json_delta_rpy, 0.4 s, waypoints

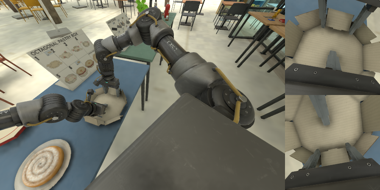R 547 -180 835, -8 16 -98, 88 47 0, 83. L 504 -100 817, 30 -56 -77, -88 -47 0, 0. Base. Camera 103 -52 1335, 46 -42 -78, -68 -73 0

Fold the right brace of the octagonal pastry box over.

{"right": {"position": {"x": 4.2, "y": -6.8, "z": 4.6}, "rotation": {"roll": -1.0, "pitch": -0.3, "yaw": 0.1}, "grip": 0.90}, "left": {"position": {"x": 0.3, "y": 1.1, "z": -11.9}, "rotation": {"roll": 1.0, "pitch": 0.7, "yaw": -0.1}, "grip": 0.01}}
